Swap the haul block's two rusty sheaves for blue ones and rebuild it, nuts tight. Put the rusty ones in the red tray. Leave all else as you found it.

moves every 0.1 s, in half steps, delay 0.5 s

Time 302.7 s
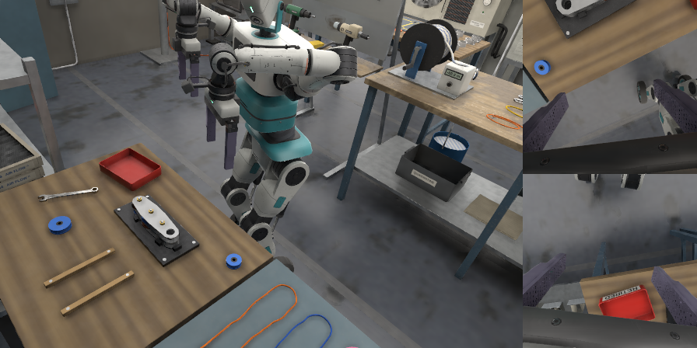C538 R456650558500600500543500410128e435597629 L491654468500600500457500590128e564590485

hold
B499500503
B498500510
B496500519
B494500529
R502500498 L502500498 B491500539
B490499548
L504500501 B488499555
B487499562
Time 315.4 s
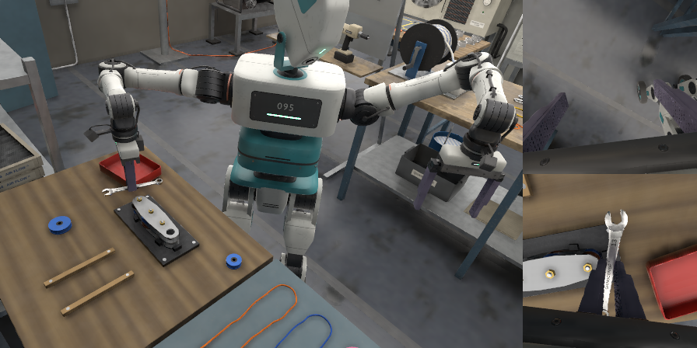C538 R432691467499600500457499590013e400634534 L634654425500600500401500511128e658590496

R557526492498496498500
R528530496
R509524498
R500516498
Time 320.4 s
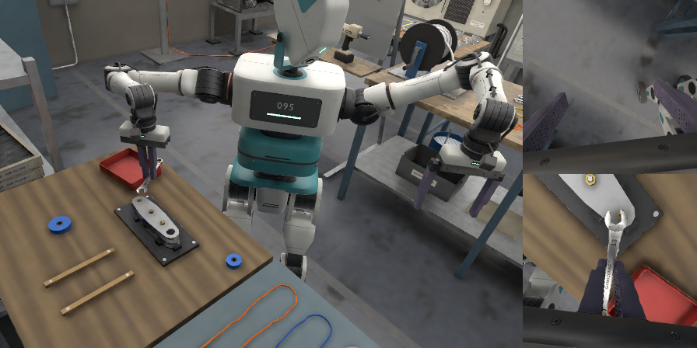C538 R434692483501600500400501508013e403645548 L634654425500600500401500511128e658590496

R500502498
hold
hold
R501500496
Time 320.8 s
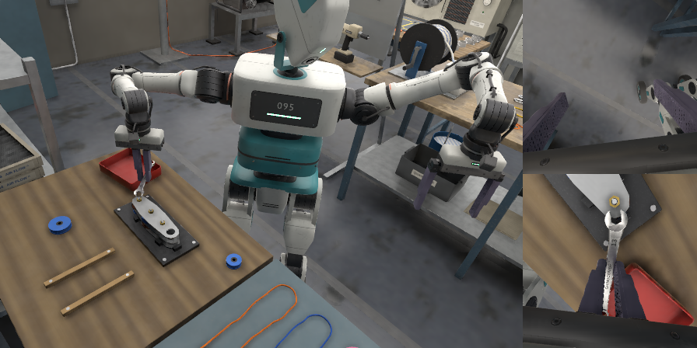C538 R432697484500600500400500503013e404646552 L634654425500600500401500511128e658590496

R502500490500498500500
R503500486
R503500486
R504500482
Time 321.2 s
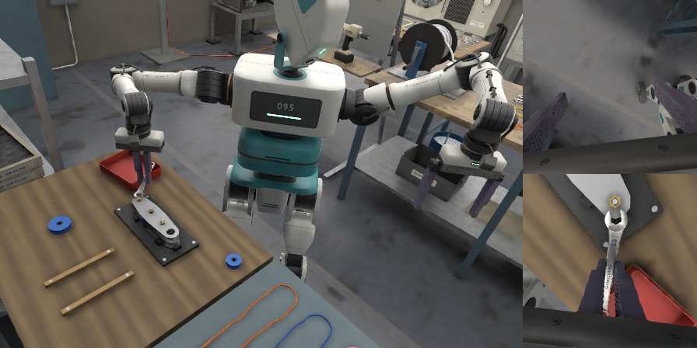C538 R432698484500600500400500503013e404645552 L634654425500600500401500511128e658591496

R506500483
R504500489
hold
R500498498
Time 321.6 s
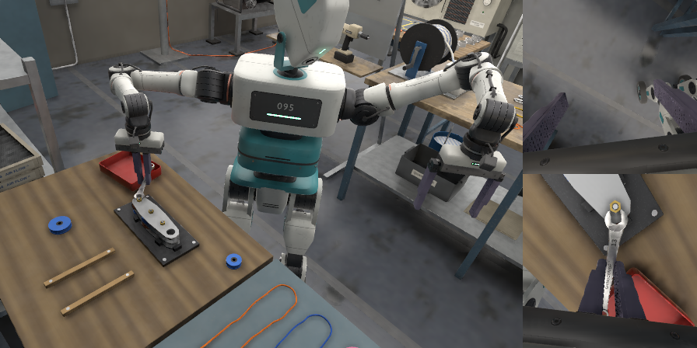C538 R433698481500600500400500502013e403643549 L634654425500600500401500511128e658591496

hold
R498498498498496500500
R490500498498484500500
R482498496498470500500
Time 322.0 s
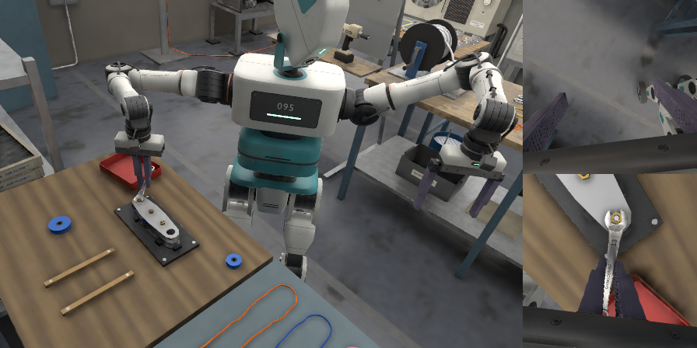C538 R433698479500600500400500502013e402642546 L634654425500600500401500511128e658591496

R478498495500462502500
R473498492499458504500
R471498490499456504500
R471500490500454502500
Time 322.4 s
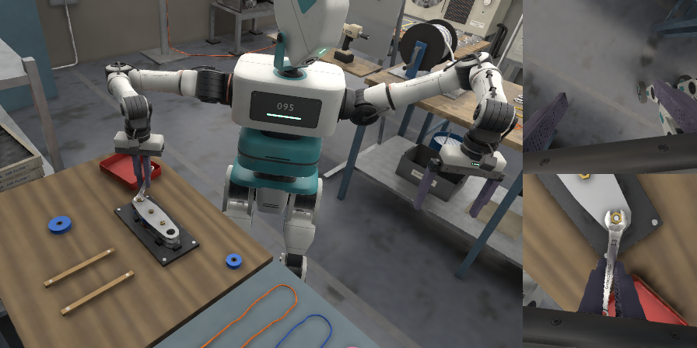C538 R432698479500600500400500497013e402642547 L634654425500600500401500511128e658591496

R474500486497456503500
R476500487497458503500
R479498485500458502500e498500489
R481498486500462502500e499500487
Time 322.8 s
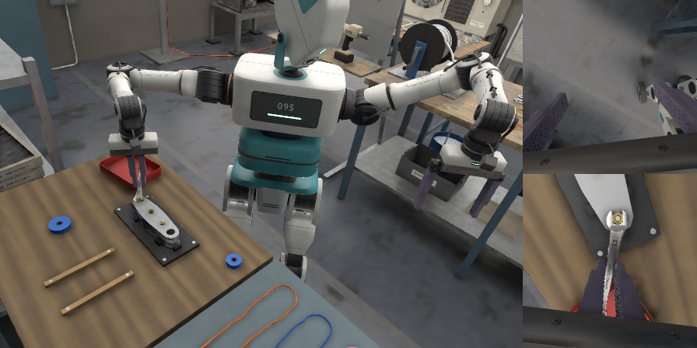C538 R428698478501600501404501472013e402642548 L635654425500600500401500511128e658591496

R490500490498478500500e499498494
R497500495498492500500e500500498
hold
hold
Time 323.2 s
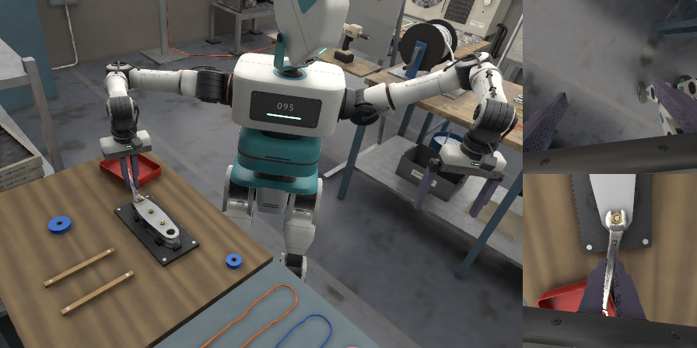C538 R423698476500600501417501444013e402642547 L634654425500600500401500511128e658591496

R497498503
R492498507
R485500511
R481498514
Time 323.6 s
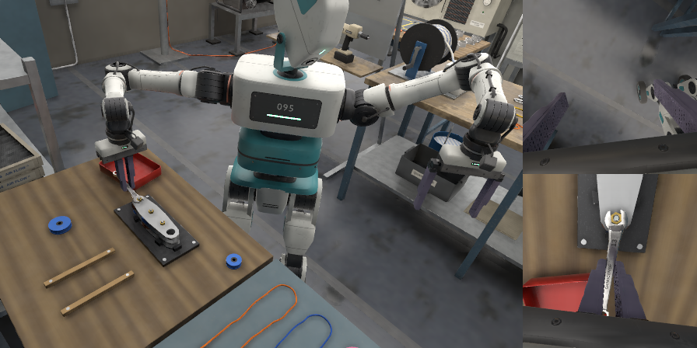C538 R421698475500600500424500435013e402641546 L634654425500600500401500511128e658591496

R488480510
R497464503502508500500
R500474500502546500500
R500492500500588500500e500502498
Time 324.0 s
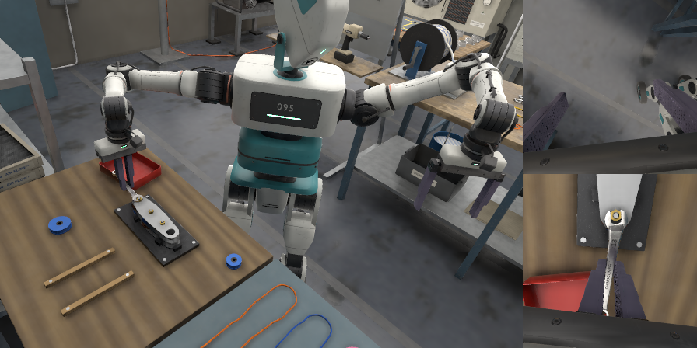C538 R420697476500600500424500436013e403643548 L634654425500600500401500511128e658591496

R500500500500606500500e500506498
R500500500500610500500
R500500500500610500500
R496498499500604500500
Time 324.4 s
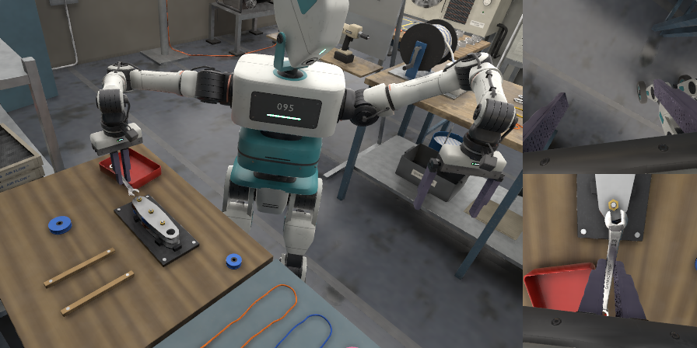C538 R418692477500600500415500448013e403642548 L634654425500600500401500511128e658591496

R471496500500578500500e502506502
R443496498500550500500e503512507
R419510497500536500500e503508507
R405526496500534502500e502502509
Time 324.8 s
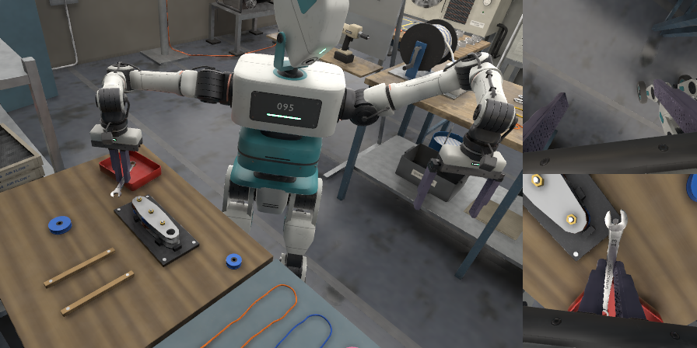C538 R418692477500600500404500527013e403643548 L634654425500600500401500511128e658591496

R398536497500534502500e501500504
R398538497500534502500e499498496
R400542497500532502500
R405544496499532504500
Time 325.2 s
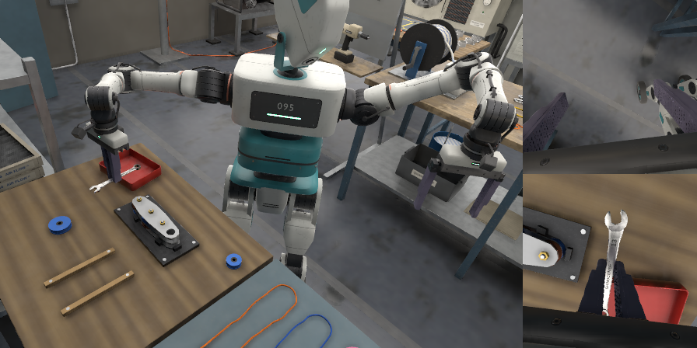C538 R407693477501600500425501567013e403644549 L634654425500600500401500511128e658590496

R423544498499534504500
R445540499500532502500
R472530498500518502500
R492520498
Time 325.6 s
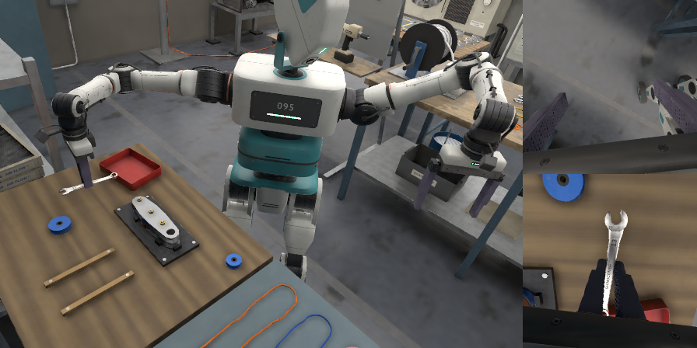C538 R382703476501600500448500585013e403643548 L634654425500600500401500511128e658590496

R500512500
R500506500500502500513
hold
R500502500500500500500
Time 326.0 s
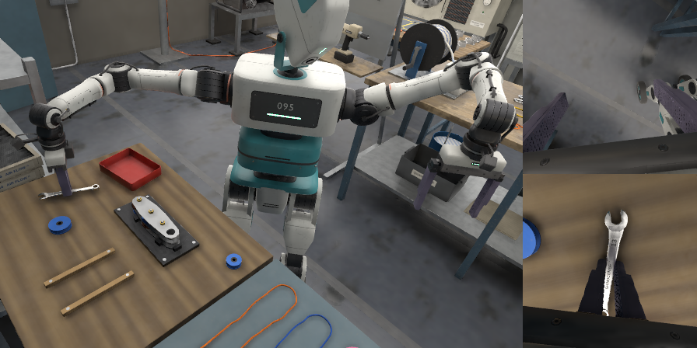C538 R372710476500600500464500593013e402641545 L634654425500600500401500511128e658590496

hold
hold
hold
hold
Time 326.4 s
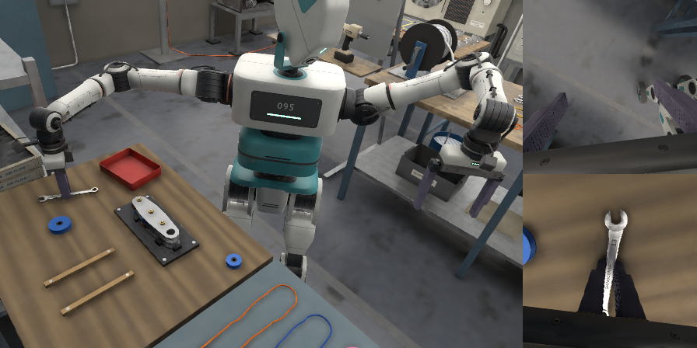C538 R373712476500600500465500594013e402640545 L634654425500600500401500511128e658590496

hold
R500488500
R504474499500502500500
R519462496500516500500
R539458490500530500497
R565464485500536500500e502508502
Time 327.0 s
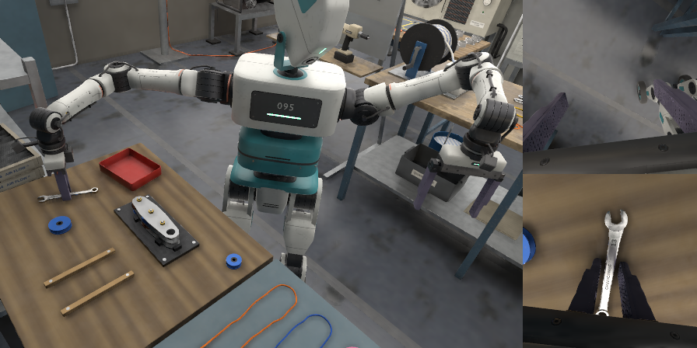C538 R373712476500600500465500594026e402641545 L634654425500600500401500511128e658590496

R584472479500538498500e500508498
R593476477500538498500
R594476479500538498500
R596476480500538498500
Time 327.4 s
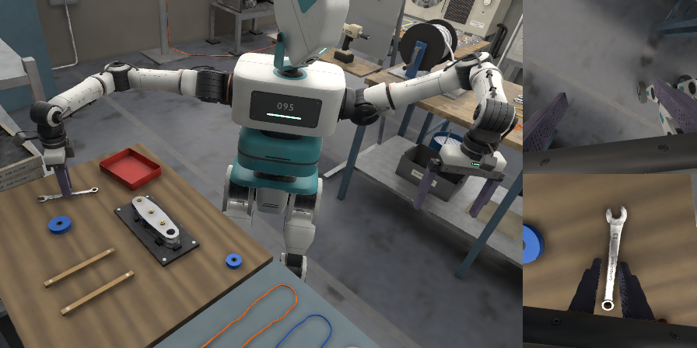C538 R377704475500600500476500597026e402641546 L634654425500600500401500511128e658590496

R595476477500538498500
R595478477500538498500
R595478477500538498500
R595480477498538498500
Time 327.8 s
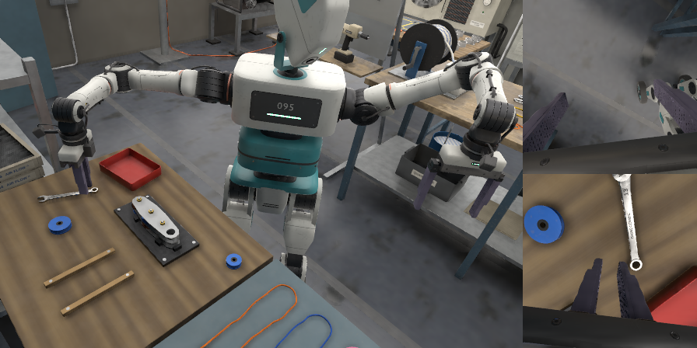C538 R396698470499600500505500600023e402641545 L634654425500600500401500511128e658590496

R592486479498538498500
R571500484500538498500
R545512489500536498500
R521510496500524498500
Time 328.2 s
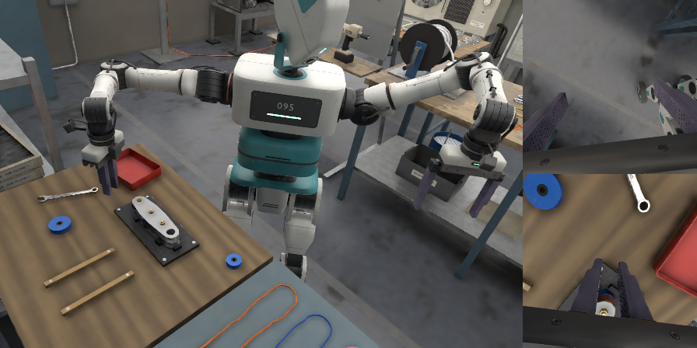C538 R419693465499600500536500593023e400636538 L634654425500600500401500511128e658590496

R506504499
hold
hold
R498508500
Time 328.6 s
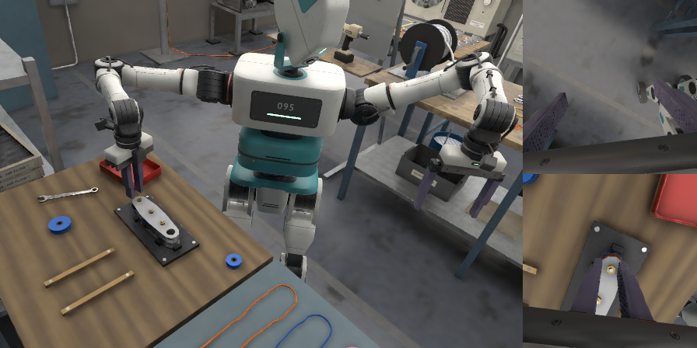C538 R432693462499600500558500582023e400631529 L634654425500600500401500511128e658590496

R500518500
R500520500
R500516500500500500477
R500510500500496500500
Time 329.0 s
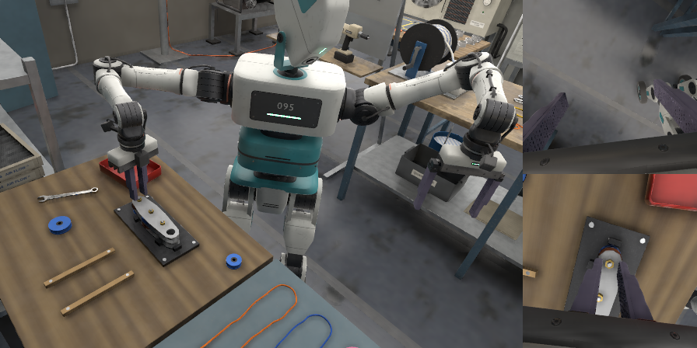C538 R433693462500600500561500579023e400631528 L634654425500600500401500511128e658590496

R500504500500490500500
R500500500500468500500
R500500500500442500500
R500500500500418500500
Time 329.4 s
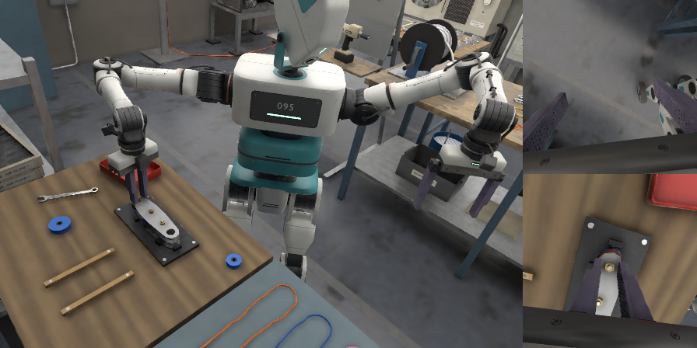C538 R433697462500600500561500579023e400631529 L634654425500600500401500511128e658590496

R500500500500400500500
R500500500500392500500
R500500500500390500500
R500500498500390500500
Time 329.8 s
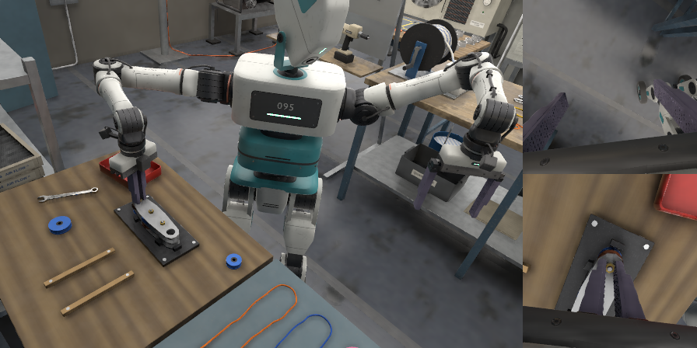C538 R433697462500600500532500595012e400631529 L634654425500600500401500511128e658590496

R500500498500390500500
R500500498500390500500
R500500498500390500500e500494502 Le500502500
R500500498500390500500
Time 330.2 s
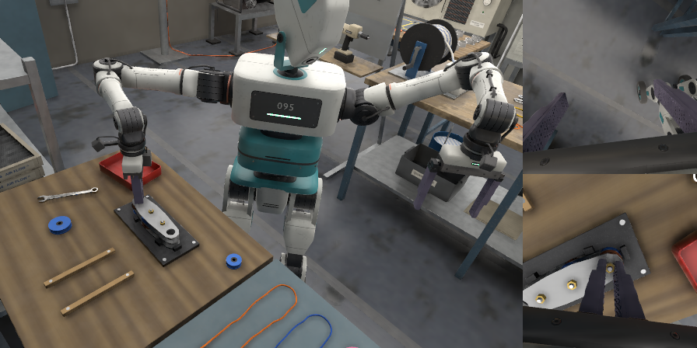C538 R433697462500600500453500588012e400632529 L634654425500600500401500511128e658590496

R500500498500390500500
R500500498500390500500
R500500498500390500500
R500500498500390500500
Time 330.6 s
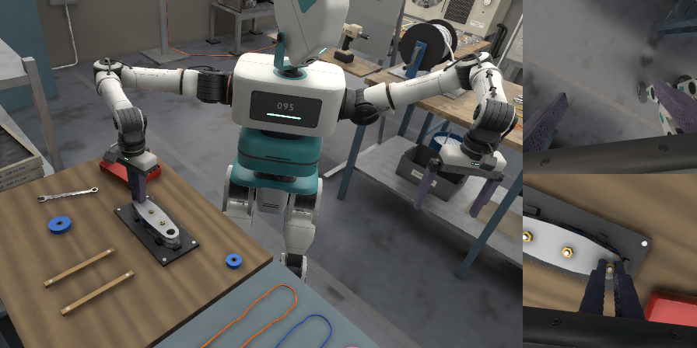C538 R433697462500600500406500534012e400631529 L634654425500600500401500511128e658590496

R500500498500390500500
R500500498500390500500
R502500498500390500500
R502500498500390500500
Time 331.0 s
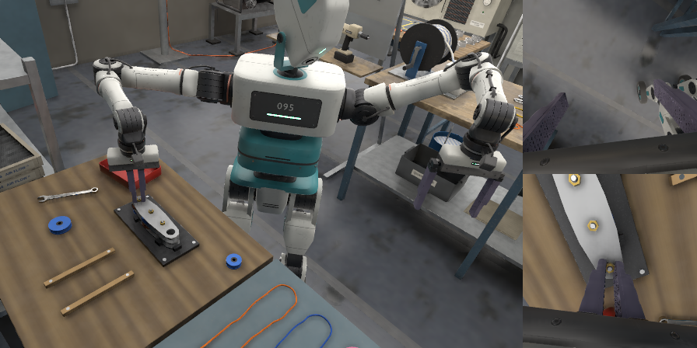C538 R433697462500600500411500454012e400631529 L634654425500600500401500511128e658591496

R502500498500390500500
R502500498500390500500e500494502
R502500500500390500500
R502500500500390500500
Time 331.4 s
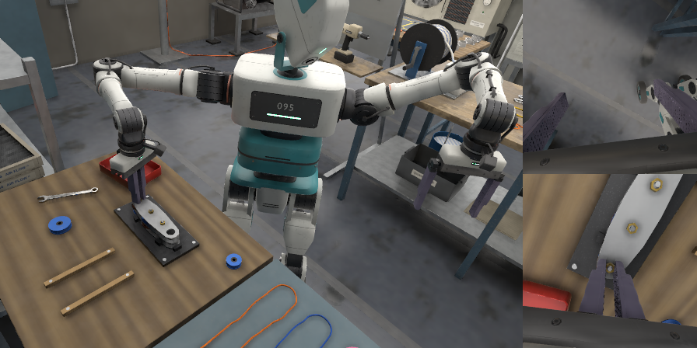C538 R433697462500600500475500403012e400632529 L634654425500600500401500511128e658591496

R502500500500390500500
R500500498500390500500
R500500500500390500500
R500500500500390500500
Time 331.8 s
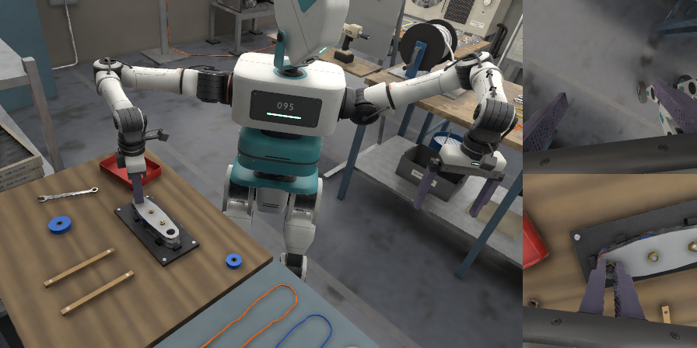C538 R433697462500600500563500422012e400631529 L634654425500600500401500511128e659590496

R500500500500398500510
R500500500500436500507
hold
hold
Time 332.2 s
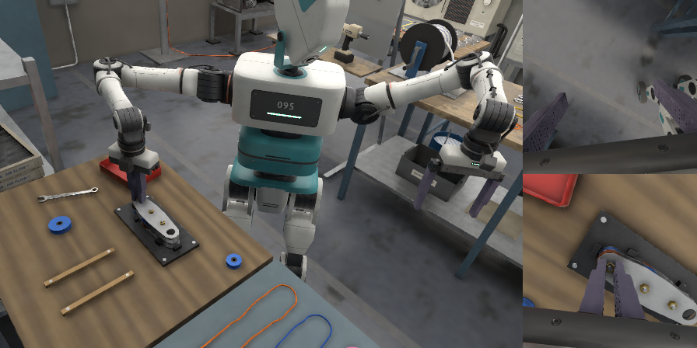C538 R433697462500600500599500484012e400632529 L634654425500600500401500511128e659590496

hold
hold
hold
hold
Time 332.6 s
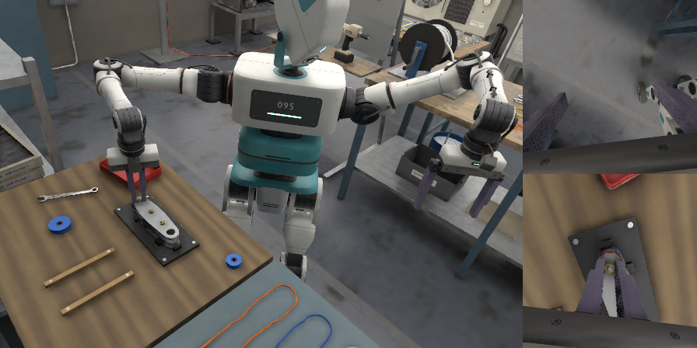C538 R433697461500600500594500533022e400632529 L634654425500600500401500511128e659590496

R500500500500524500500
R500500500500554500500
R500500500500582500500
R500500500500600500500
R500500500500608500500
R500500500500610500500
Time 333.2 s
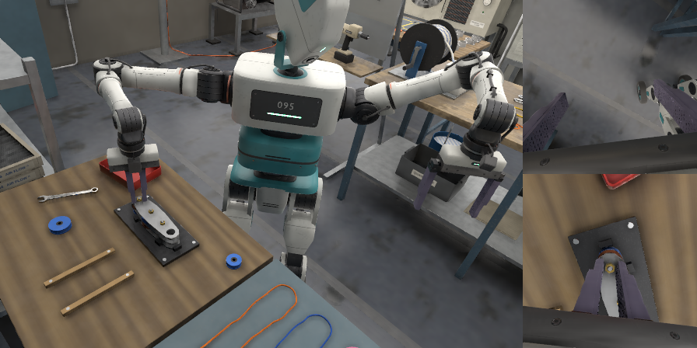C538 R433697461500600500597500526019e400632529 L634654425500600500401500511128e659590496

R500500500500610500500
R500500500500610498500
R500500500500610498500
R500500500500610500500
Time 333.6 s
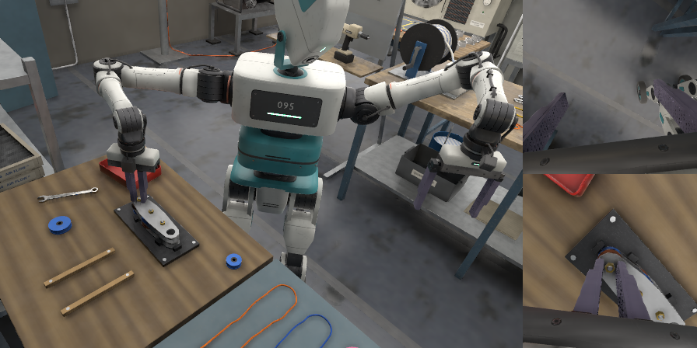C538 R433697461500600500590500457019e400632529 L634654425500600500401500511128e659590496

R502500500500610500500
R502500500500610500500
R500500500500610500500
R498500500500610500500
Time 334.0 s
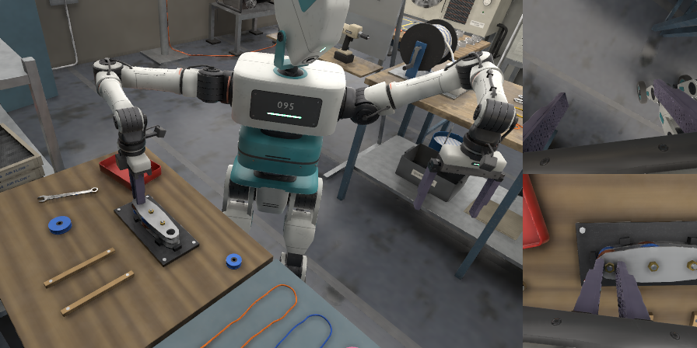C538 R433697461500600500538500408019e400632529 L634654425500600500401500511128e659590496

R500500500498610500500
R500500500498610500500
R500500500500608500500
R500500500500610498500
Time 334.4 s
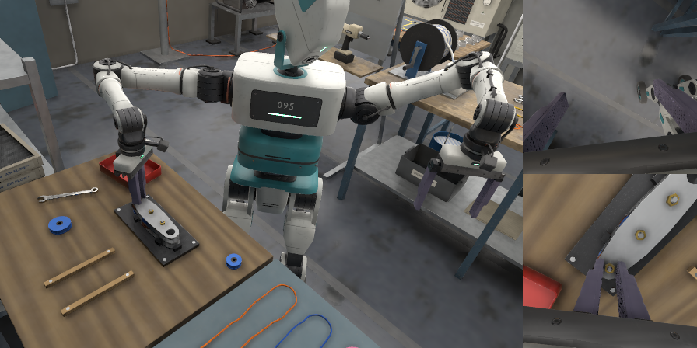C538 R433697462500600500448500415019e400632528 L634654425500600500401500511128e659590496

R500500498500610500500e500492500 Le500500500
R500500500500610500500
R500498500500612500500
R500502502500610500500
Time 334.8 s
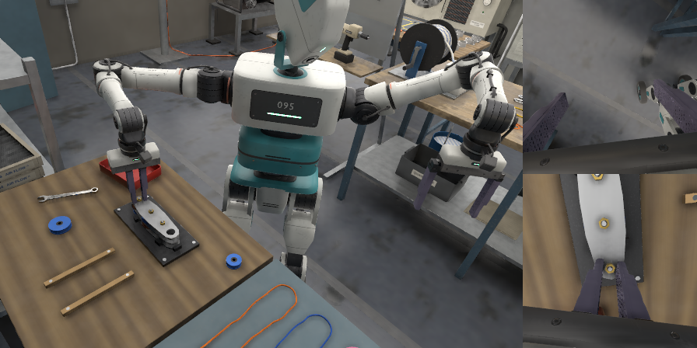C538 R433697462500600500404500471019e400633529 L634654425500600500401500511128e659590496

R500500500500610500500
R500500500500610500500
R500500500500610500500
R500500500500602500481
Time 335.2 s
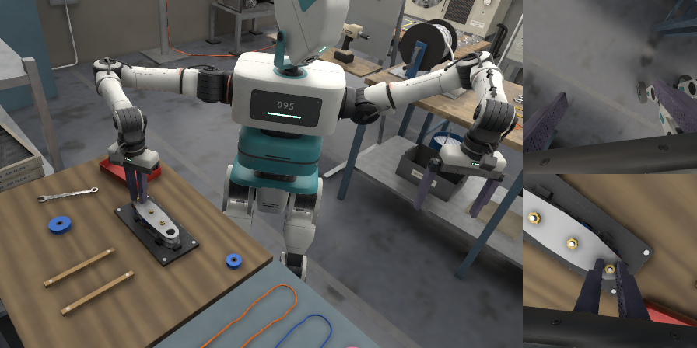C538 R433697461500600500420500560019e400632529 L634654425500600500401500511128e659590496

R500500500500560500500
R500500500500512500500
R500500500500476500500
R500500500500452500500
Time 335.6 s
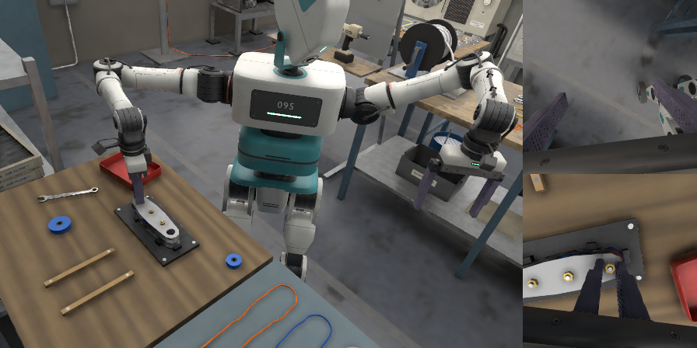C538 R433697461500600500491500600019e400632529 L634654425500600500401500511128e659590496

R500500500500424500500
R500500500500402500500
R500500500500392500500
R500500498500390500500
